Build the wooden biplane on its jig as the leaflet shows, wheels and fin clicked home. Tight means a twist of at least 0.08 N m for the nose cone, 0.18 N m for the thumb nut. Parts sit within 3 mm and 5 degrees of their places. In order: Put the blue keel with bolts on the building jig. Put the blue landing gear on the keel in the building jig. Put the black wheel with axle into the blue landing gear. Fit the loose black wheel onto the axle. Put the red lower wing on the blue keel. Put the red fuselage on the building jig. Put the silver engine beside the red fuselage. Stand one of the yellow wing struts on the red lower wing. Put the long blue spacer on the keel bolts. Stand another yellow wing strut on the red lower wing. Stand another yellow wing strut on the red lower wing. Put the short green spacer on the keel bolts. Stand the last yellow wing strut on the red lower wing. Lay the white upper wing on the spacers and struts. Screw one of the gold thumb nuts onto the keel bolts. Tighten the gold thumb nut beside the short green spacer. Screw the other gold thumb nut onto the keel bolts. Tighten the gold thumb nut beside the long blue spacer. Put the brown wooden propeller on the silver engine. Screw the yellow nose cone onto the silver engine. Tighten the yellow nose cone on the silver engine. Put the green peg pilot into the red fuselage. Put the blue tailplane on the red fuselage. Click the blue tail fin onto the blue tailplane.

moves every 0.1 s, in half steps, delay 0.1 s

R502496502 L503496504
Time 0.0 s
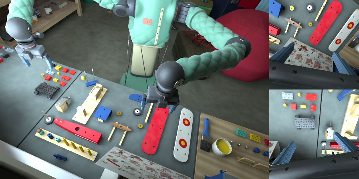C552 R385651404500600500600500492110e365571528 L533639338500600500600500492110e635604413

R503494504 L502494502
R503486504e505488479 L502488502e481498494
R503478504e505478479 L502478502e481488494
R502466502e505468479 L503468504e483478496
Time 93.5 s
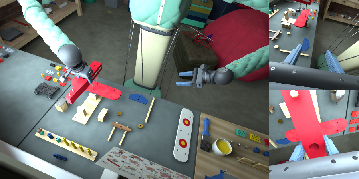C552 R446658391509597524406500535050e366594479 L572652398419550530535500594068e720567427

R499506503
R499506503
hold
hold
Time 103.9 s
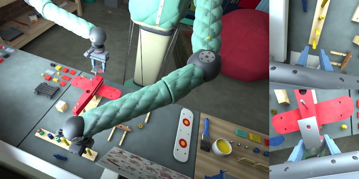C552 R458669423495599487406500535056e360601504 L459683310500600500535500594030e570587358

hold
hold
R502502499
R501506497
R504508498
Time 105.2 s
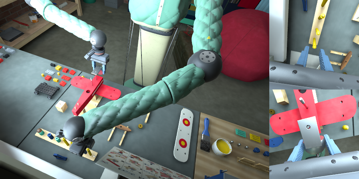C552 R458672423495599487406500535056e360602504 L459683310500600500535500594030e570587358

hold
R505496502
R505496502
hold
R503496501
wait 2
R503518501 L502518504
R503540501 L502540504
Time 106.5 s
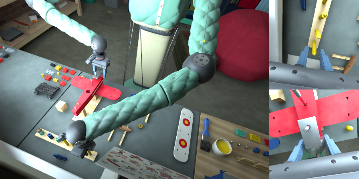C552 R458681423495599487406500535056e362606504 L459691310500600500535500594030e567593361

R505522502 L503512503
R503514503
R503506501 L503496501
hold
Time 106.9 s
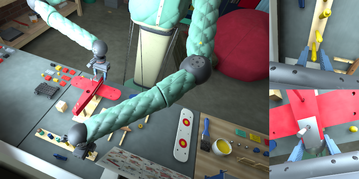C552 R458688423495599487406500535056e363609504 L459697310500600500535500594030e566595362

R503498501
hold
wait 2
L503494501
hold
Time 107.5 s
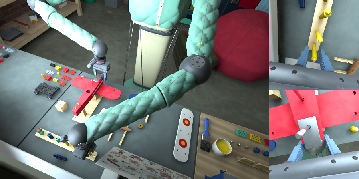C552 R458688423495599487406500535056e363609504 L459697310500600500535500594030e566595362

L503494503
hold
hold
L503496501
R503498501499500503517 L503496501500500500470
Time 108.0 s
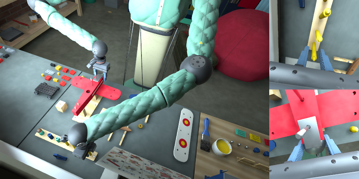C552 R458688423495599487406500535056e363609504 L459697310500600500535500594030e567595362

hold
R503496501500500500500
hold
hold
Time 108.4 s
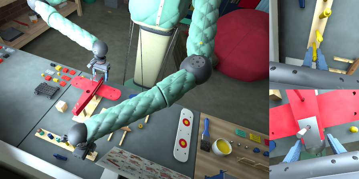C552 R458688423495599486406500535073e363609504 L459697310500600500535500594011e566595362

hold
R503482501
R503452501
R496426491
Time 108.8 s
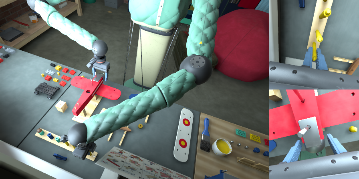C552 R458686423495599486406500535073e363608504 L459697310500600500535500594011e566595362

R486416473
R472430447502500499500
R459458426504500498500
R450482410506500499500
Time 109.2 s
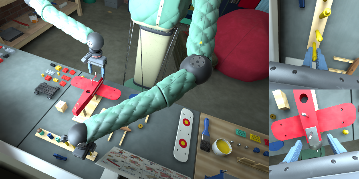C552 R454672415495599487406500535073e361602502 L459697310500600500534500594011e566595362

R448494405
R448496405504500498500e509488455
R446496406
R446496406502500499500 L502480504
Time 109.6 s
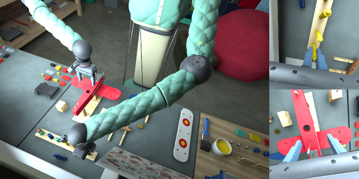C552 R442671396496600491406500535073e361599495 L459697310500600500535500594011e566595362

R448496405504500498500 L502448506
R448496407 L508422523
R448496407502500499500 L517416549
R449500409503500501500 L522422576
